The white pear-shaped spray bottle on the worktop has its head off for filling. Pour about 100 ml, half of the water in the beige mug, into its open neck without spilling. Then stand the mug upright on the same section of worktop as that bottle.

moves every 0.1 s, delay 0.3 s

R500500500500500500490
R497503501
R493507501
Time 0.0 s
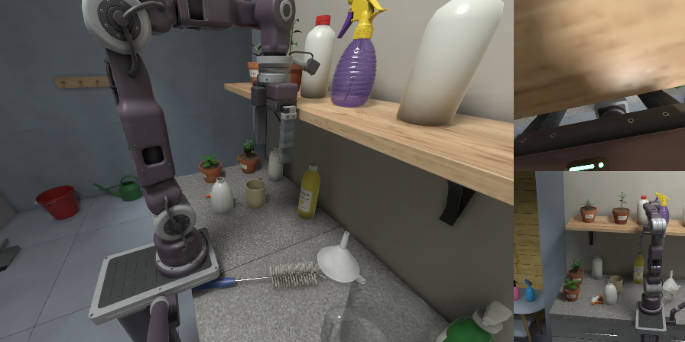C529 R509549355500600500541500409109e453490328

R486513502500503500500
R476522504500506501500
R467532505499510501500
R503500500500500499500
hold
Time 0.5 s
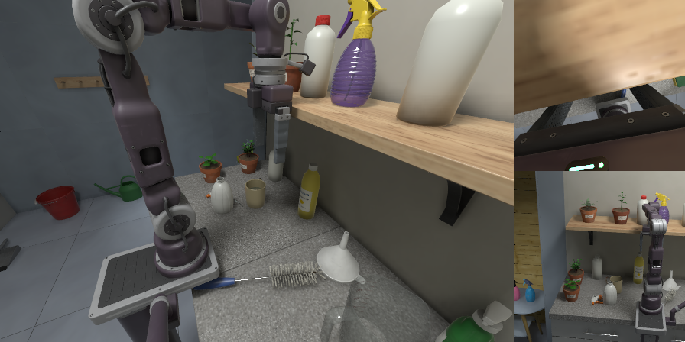C529 R506549356501600500539500408099e451490327

hold
hold
hold
R494497498500500501500
R486496496
R476500494499499501500
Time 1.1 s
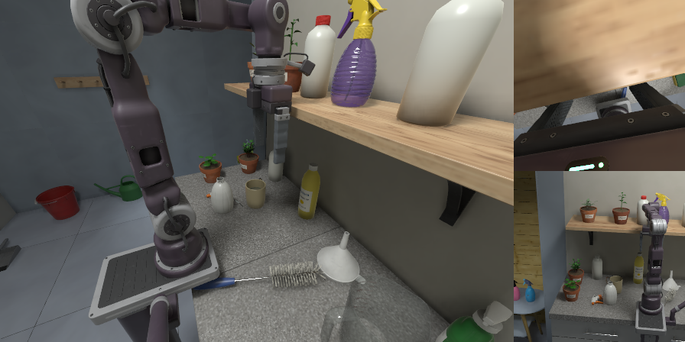C529 R507550356502600501539500408099e451490327

R469506494499498502500
R470512498499492502500
R475517503499485502500
R482516506499481502500
R486513506499481503500
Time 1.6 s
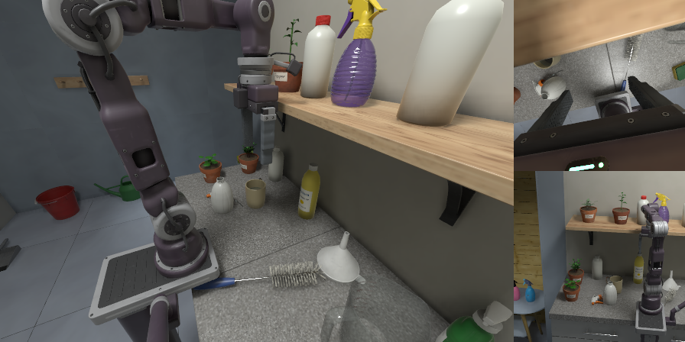C529 R498550354500600500540500408099e444490323

R489511507499481503500
R490510507498481502500
R490510506498481501500
R490510506499481501500
R490510507499481502500
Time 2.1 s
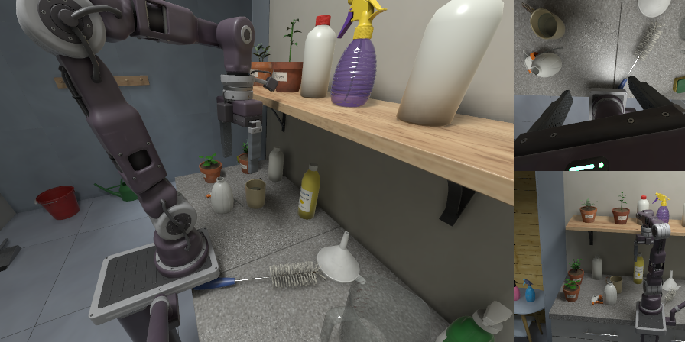C529 R488558357497600497569500428099e442491319

R491510508498481502500
R492509508498482501500
R492510509499481501500
R493510509499481501500
R494510509498481501500
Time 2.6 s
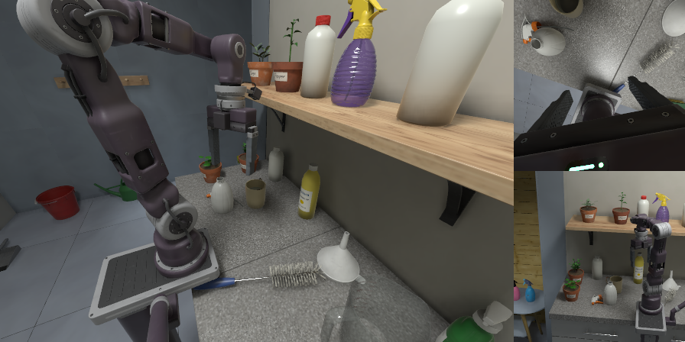C529 R483563360496600493588500453099e443491320

R494509509498481501500
R495509510498481500500
R496509511498481500500
R497510511498481500500
R498510511499482500500
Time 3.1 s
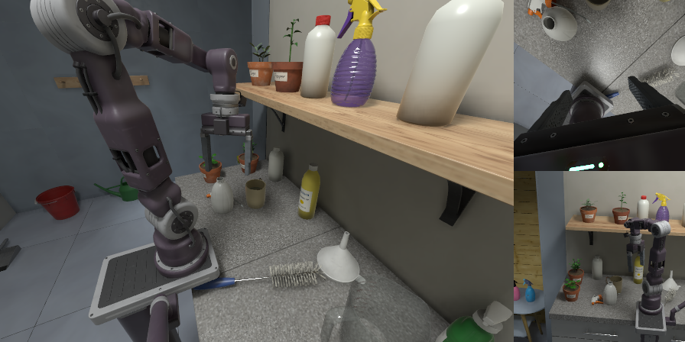C529 R480568364498599488599500486099e446490322

R499509511499482500500
R499509511498481500500
R499509512498481500500
R501510512498481499500
R501510513499481499500
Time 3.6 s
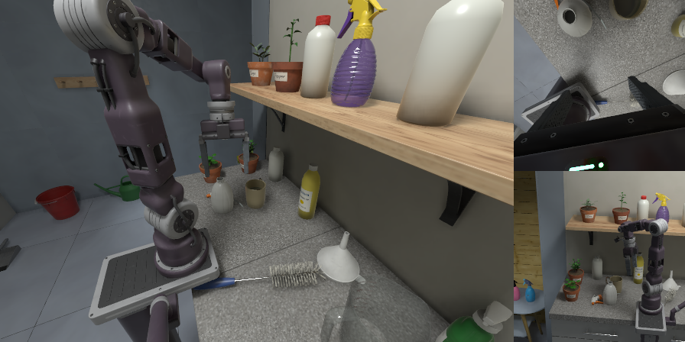C529 R478573370503599485598500520099e450490327

R502509513499481499500
R502509513499481499500
R503509513499481499500
R504509513499481499500
R505509513499481498500
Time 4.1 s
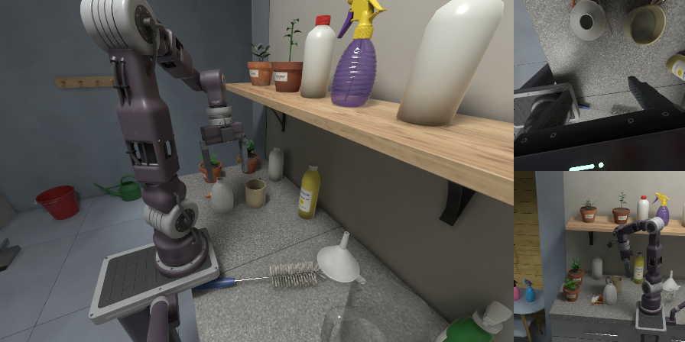C529 R478578377510598483585500552099e453490333

R505509513499482498500
R505509513499481498500
R506510513499481498500
R506509513499481498500
R506509513499481498500
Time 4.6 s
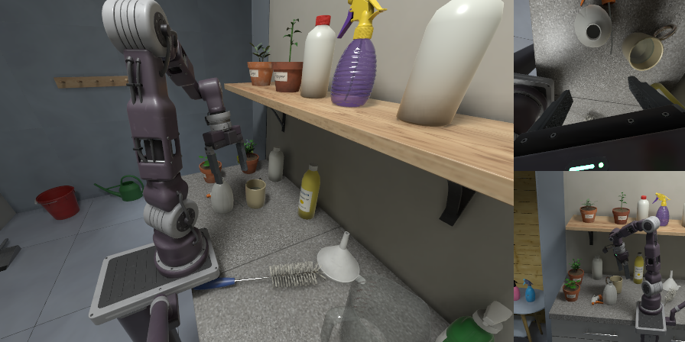C529 R481583383518597485562500578099e456490339

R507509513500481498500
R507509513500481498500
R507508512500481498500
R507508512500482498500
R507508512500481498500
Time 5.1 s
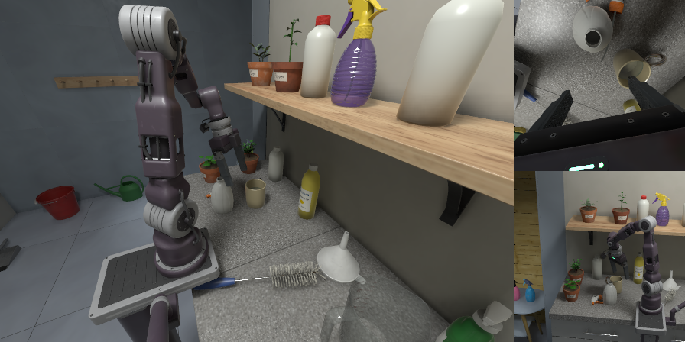C529 R484588390526596491532500595099e458491344

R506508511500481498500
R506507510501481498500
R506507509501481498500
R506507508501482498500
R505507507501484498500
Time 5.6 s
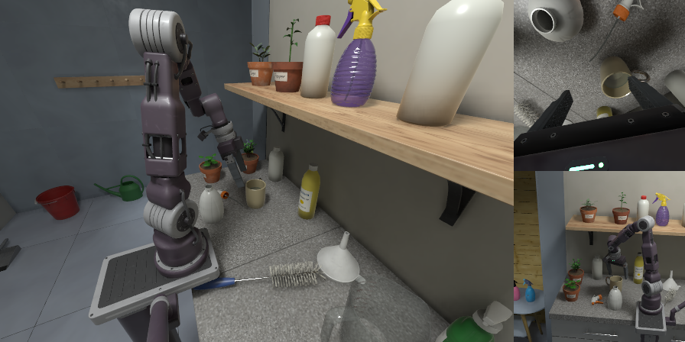C529 R487592397531595500497501600099e459492346

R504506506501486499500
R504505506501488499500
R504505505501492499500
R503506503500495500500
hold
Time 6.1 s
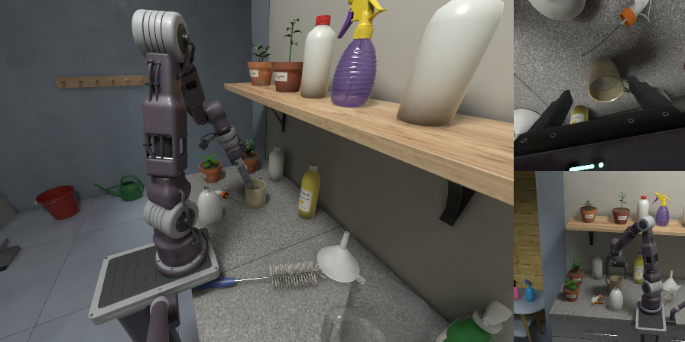C529 R490596401532594511467500594099e460492347

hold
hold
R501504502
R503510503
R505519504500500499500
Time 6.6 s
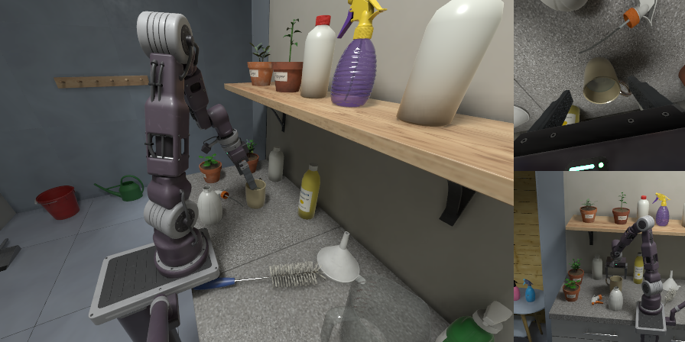C529 R491598402531594514459500591099e461492348

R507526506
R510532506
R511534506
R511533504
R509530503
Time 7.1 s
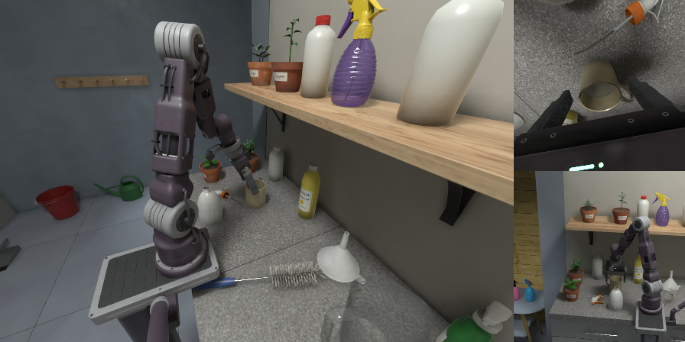C529 R495609405532594514459501591099e466496358

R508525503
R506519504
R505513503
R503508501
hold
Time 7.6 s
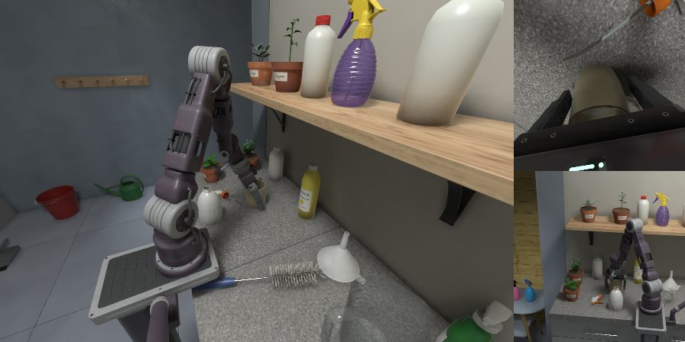C529 R499623406532594513459501591099e474503369

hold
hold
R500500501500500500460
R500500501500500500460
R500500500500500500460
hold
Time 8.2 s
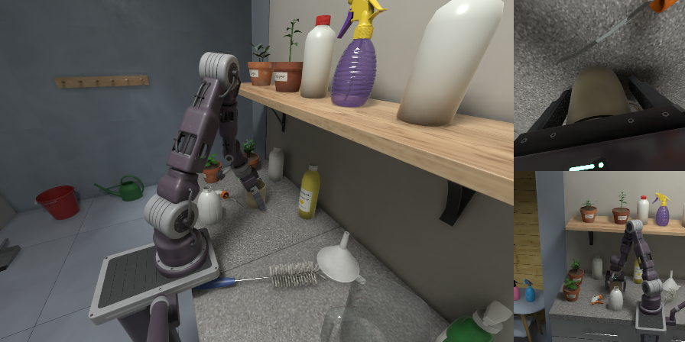C529 R500626407532594514459500591099e479506371

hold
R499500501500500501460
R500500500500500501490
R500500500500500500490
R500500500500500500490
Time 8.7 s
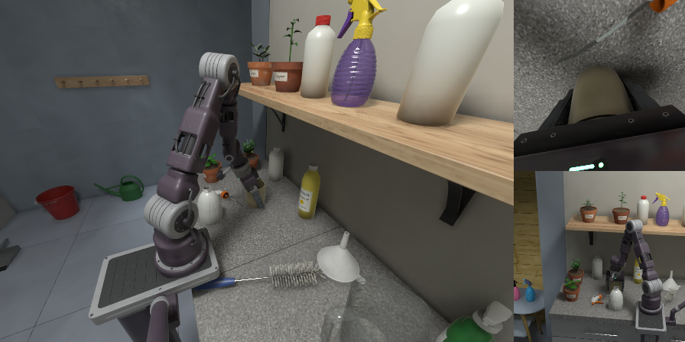C529 R500626407532594514459500591078e479506371

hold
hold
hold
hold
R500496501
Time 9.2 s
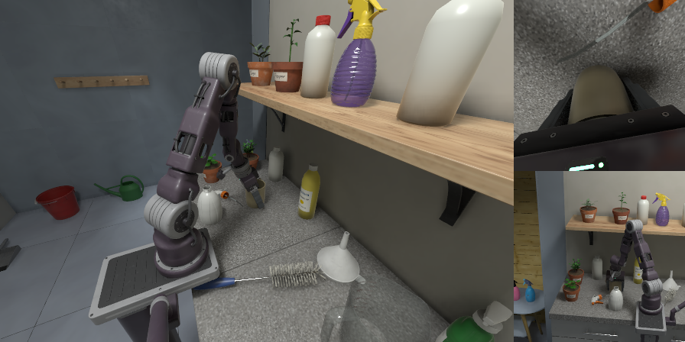C529 R500626407531594514459500591078e479506371

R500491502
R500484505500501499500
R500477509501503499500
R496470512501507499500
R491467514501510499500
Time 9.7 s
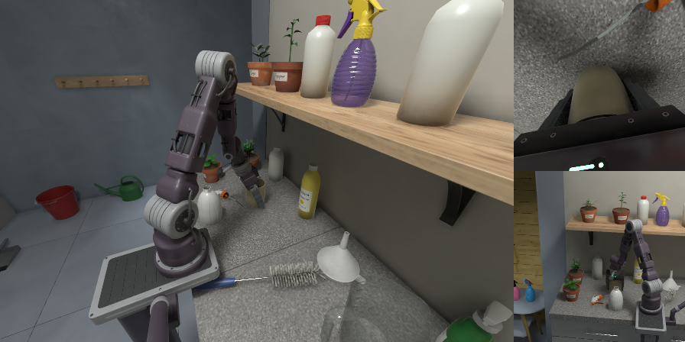C529 R500624407531594513459500591078e477505371

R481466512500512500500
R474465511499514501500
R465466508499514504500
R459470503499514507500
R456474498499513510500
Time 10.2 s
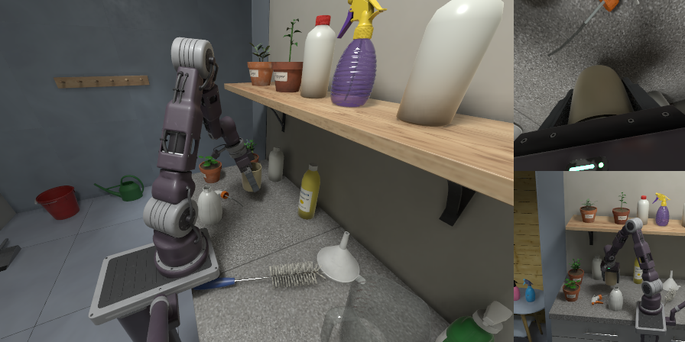C529 R495608414534594509474500597078e467499366

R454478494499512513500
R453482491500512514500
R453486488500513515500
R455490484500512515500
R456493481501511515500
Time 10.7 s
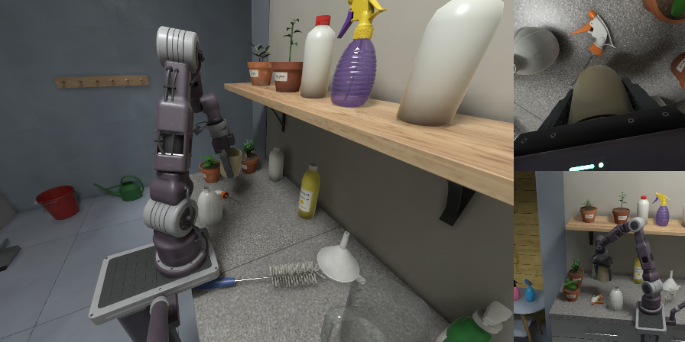C529 R472595413519598501497500600078e462496360

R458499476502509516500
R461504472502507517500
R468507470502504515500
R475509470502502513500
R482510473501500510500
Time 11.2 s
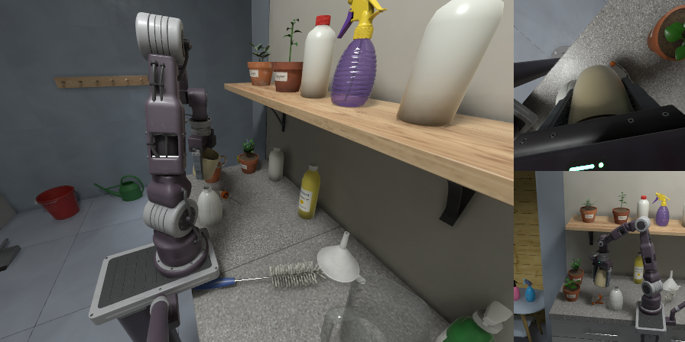C529 R449592403491600502516499599078e458493350

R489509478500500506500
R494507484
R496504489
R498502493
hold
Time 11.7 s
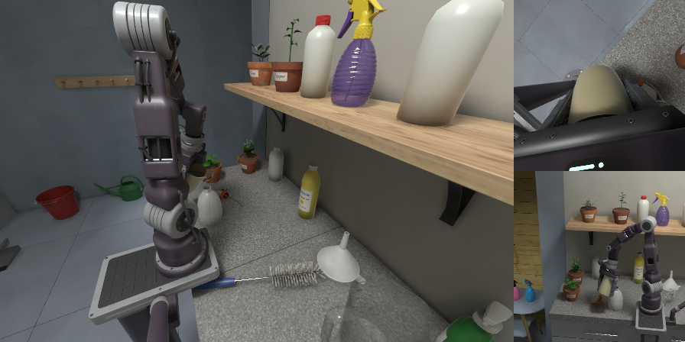C529 R438597390473596506518500598078e456491342

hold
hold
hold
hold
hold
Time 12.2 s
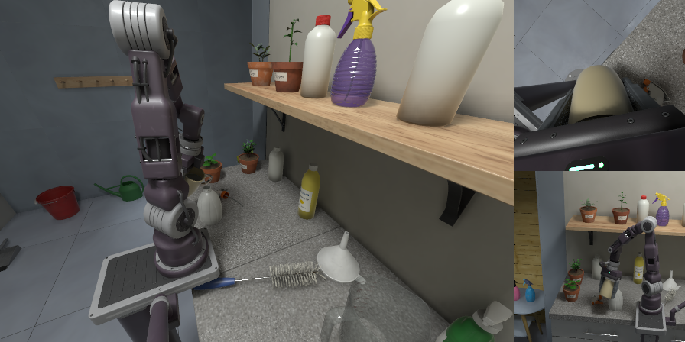C529 R437598388473596505518500598078e455490341

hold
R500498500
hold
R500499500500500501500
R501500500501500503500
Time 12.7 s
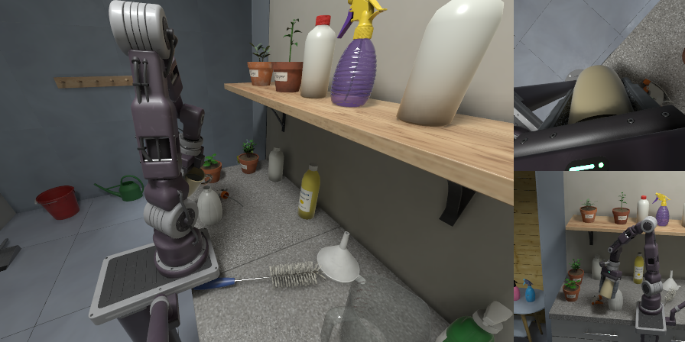C529 R437598388473596505518500598078e455490341

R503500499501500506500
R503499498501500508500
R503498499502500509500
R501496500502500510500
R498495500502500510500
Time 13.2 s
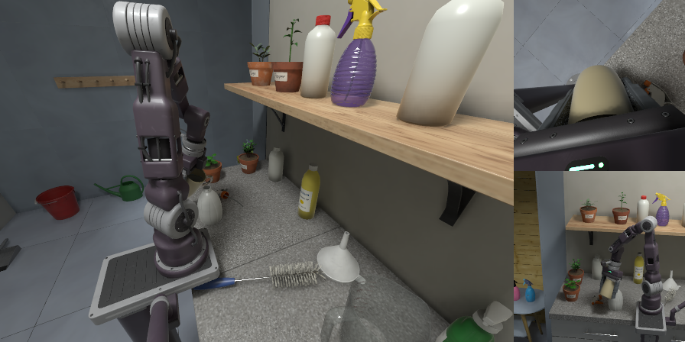C529 R438599387465593506518500598078e457491342

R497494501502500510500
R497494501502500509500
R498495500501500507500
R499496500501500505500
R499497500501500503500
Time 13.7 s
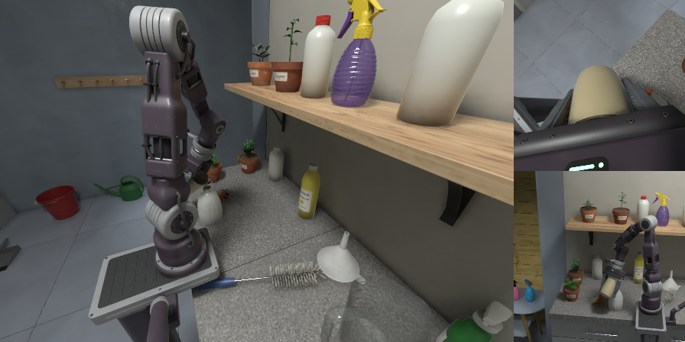C529 R437597388450586509518500598078e461491344

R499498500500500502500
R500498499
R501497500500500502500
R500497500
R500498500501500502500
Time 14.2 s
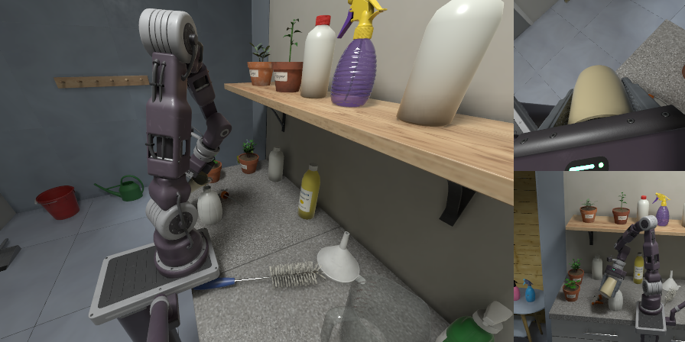C529 R437596388444582510518500598078e464492345

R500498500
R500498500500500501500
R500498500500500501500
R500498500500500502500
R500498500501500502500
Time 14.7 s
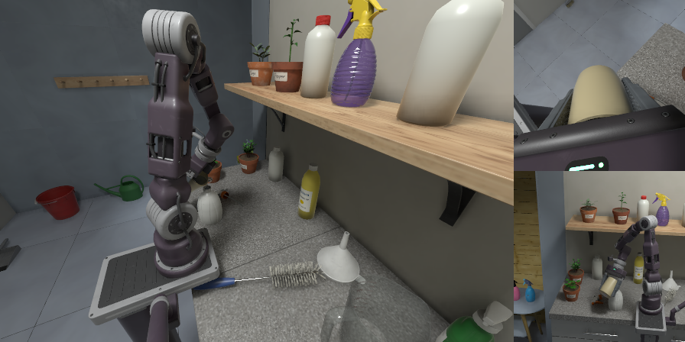C529 R437595388441580511518500598078e465492345

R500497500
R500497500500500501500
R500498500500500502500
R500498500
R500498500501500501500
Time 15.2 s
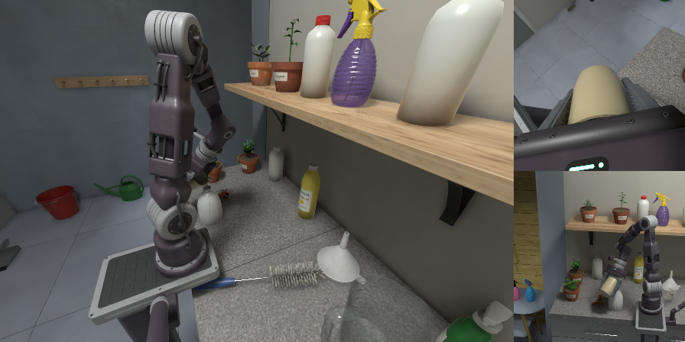C529 R436594388439578511518500598078e466492345

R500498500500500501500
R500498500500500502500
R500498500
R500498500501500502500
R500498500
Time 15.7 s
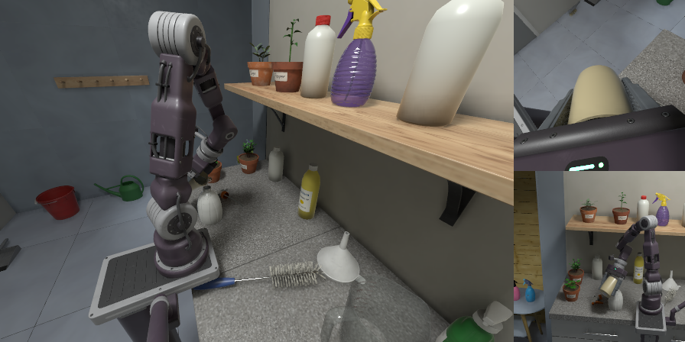C529 R436594388437577511518500598078e467493346

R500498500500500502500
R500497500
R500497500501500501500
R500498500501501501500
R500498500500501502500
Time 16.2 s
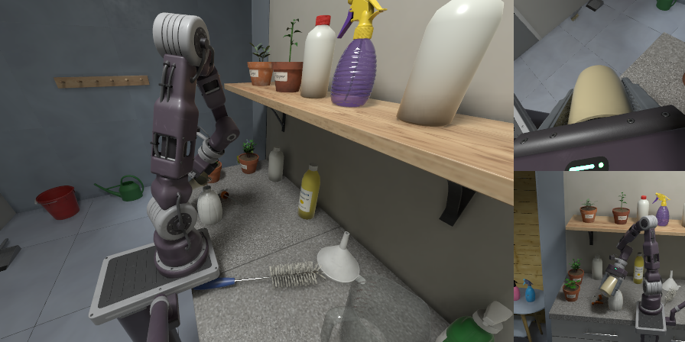C529 R436593388434574512518500598078e468493347

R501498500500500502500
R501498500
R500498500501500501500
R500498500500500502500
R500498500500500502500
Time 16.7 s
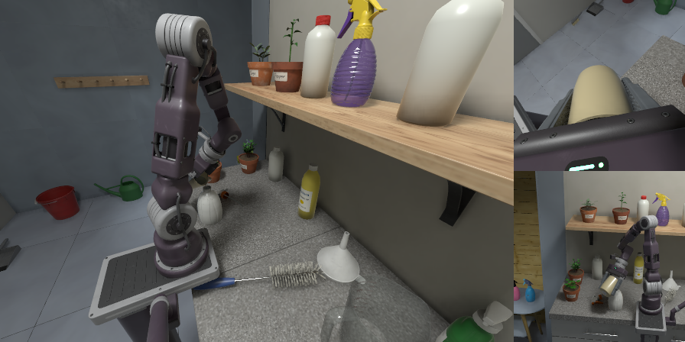C529 R436592388432572513519500598078e469493347

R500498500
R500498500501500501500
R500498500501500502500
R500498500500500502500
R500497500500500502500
